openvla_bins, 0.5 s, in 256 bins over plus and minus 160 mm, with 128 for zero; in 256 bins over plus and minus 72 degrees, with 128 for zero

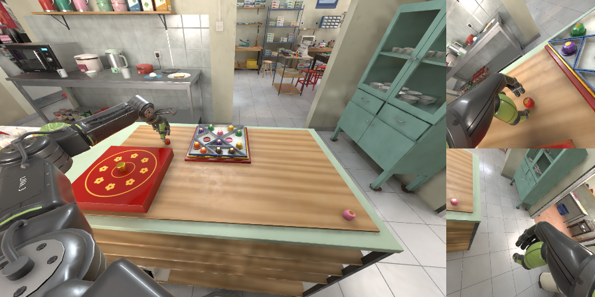R 519 223 114, 0 78 62, 67 -46 59, 15, tips 15 32 125, 21 62 125, 4 62 125, -12 62 122, -27 64 109. L -283 -61 747, -1 78 62, 7 62 -78, 38, tips 15 -21 125, 24 -73 125, 7 -73 126, -10 -40 66, -22 -39 59. Base. Head 27 39. Camera 475, 0 -78 -62

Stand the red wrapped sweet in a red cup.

128 128 128 128 128 128 39 128 128 128 128 128 128 128 128 128 128 128 128 128 128 128 129 129 129 128 128 128 100 128 128 128 128 128 128 128 128 128 128 128 128 128 128 128 128 128 128 128 128
